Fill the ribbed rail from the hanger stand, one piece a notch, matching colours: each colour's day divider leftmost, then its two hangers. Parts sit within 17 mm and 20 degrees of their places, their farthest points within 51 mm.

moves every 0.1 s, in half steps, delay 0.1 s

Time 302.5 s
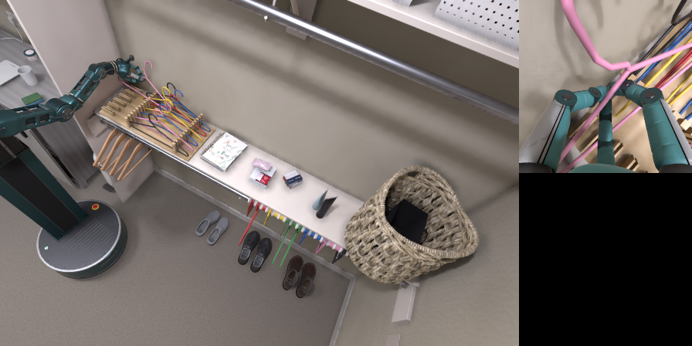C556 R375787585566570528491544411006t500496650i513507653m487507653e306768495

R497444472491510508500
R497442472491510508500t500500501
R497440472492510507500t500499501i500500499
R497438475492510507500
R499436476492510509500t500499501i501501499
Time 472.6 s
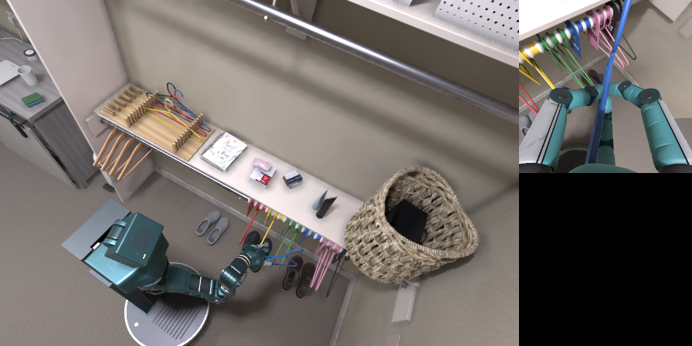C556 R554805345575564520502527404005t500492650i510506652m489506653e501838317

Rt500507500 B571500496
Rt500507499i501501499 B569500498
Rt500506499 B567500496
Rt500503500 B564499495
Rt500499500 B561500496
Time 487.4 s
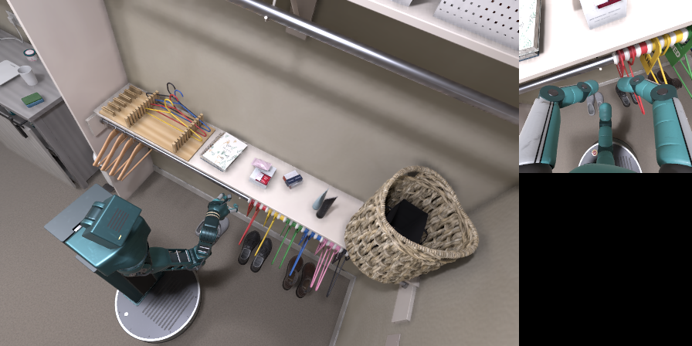C556 R507811409545565561535551421033t500480652i523514652m476514653e471846352

B421500500
B421500500
B422500501
B422500501
B423500501
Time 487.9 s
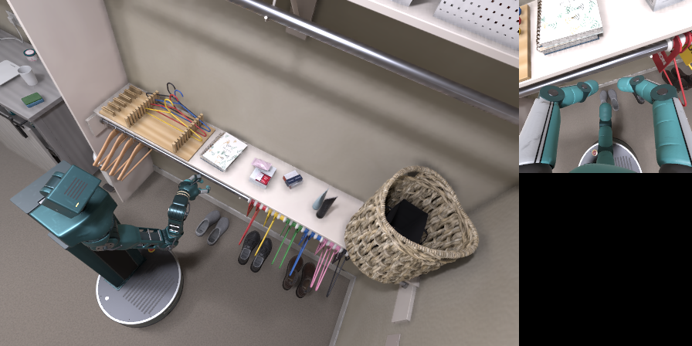C556 R473811432545565561535551421033t500480652i523514652m476514653e436846375

B424500501
B426500501
B428500501
B431500501
B434500501
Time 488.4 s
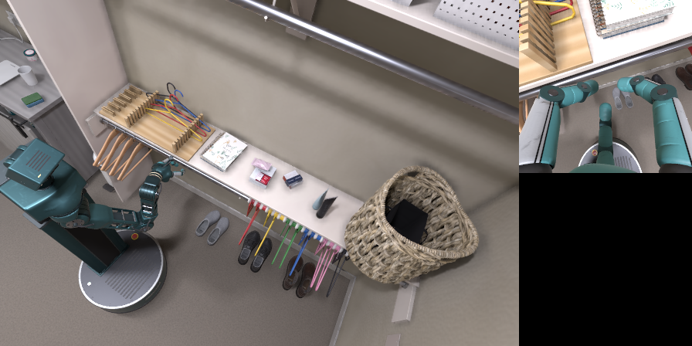C556 R437811455545565562535551421033t500480652i523514652m476514653e404846396

B436500500
B439500500
B443500500
B446500501
B450500501
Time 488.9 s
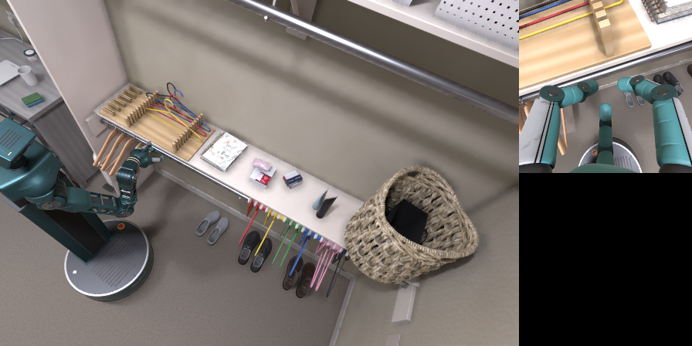C556 R412811471545565562535551421033t500480652i523514652m476514653e376846414

B454500501
B458500500
B463500500
B467500500
B472500500
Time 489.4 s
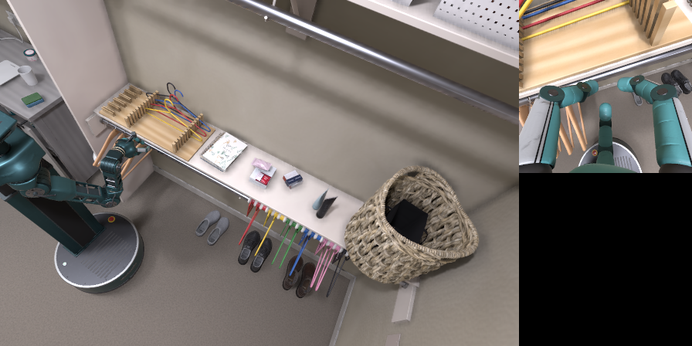C556 R391811485545565562535551421033t500480652i523514652m476514653e357846427

B477500500
B482500500
B486500500
B491500500
hold
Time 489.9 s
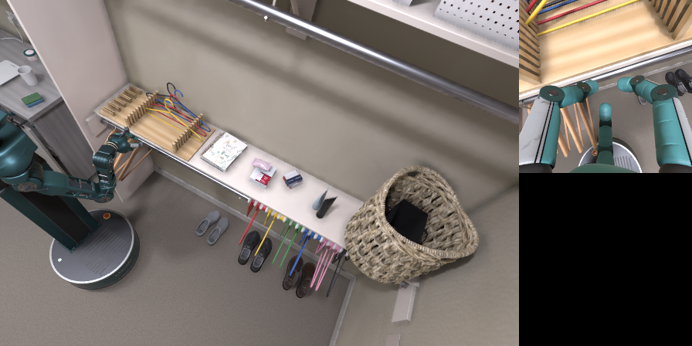C556 R383811490545565562535551421033t500480652i523514652m476514653e347846433

hold
hold
R509486508499504502500
R515470520496508502500
R521448538493514505500
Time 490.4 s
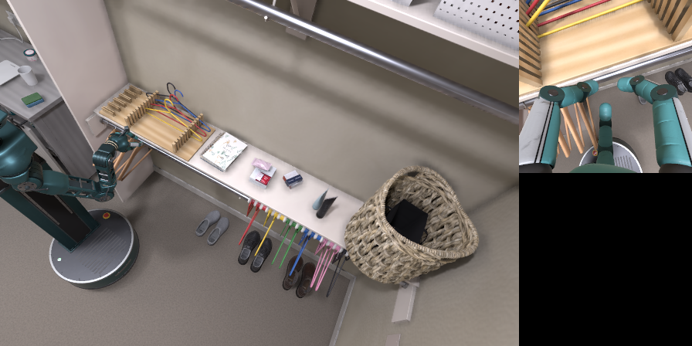C556 R383810491545565561534551421033t500480652i523514652m476514653e347845434

R530432549491520508500
R534422563490526510500
R534424573488528511500
R529436585487532510500
R527448594487534510500
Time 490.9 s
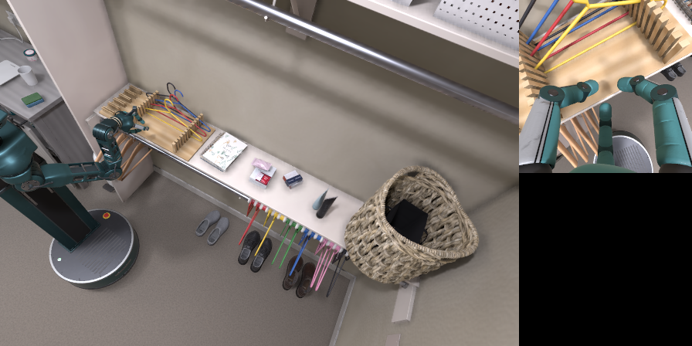C556 R392792506550574545513545411033t500480652i523514652m476514653e356825455

R521464599485534509500
R518474599485534506500
R512484597483534505500
R510492593483534502500
R509504584486532499500
